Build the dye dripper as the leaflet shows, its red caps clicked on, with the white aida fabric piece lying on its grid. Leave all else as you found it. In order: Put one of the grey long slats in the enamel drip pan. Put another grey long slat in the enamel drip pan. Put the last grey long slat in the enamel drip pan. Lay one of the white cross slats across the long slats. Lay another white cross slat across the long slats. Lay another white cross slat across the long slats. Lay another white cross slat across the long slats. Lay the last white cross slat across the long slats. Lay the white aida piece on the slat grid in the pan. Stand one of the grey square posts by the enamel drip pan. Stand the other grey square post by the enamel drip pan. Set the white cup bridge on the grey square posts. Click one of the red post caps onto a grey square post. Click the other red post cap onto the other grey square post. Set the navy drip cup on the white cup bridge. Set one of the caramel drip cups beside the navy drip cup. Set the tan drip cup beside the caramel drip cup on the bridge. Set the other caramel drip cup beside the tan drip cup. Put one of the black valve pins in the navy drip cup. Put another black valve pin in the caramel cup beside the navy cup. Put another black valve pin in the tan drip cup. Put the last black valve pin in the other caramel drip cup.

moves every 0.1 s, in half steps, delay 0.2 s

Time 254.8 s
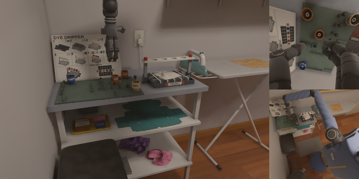C523 R461559508494600503535505406052t500462677i515536678m485537678e564423482

R409526489503548510500
R407526489501548510500
R409528489501548510500
R407526487501546510500e408570439
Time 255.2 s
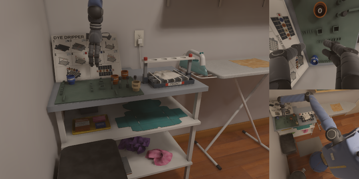C523 R440566506490599506499506400052t500462677i515536678m485537678e549437477

R411526489501544510500e410568431
R411524489501544512500e403570423
R431528490500536508500e415562421
R452524495500526508500
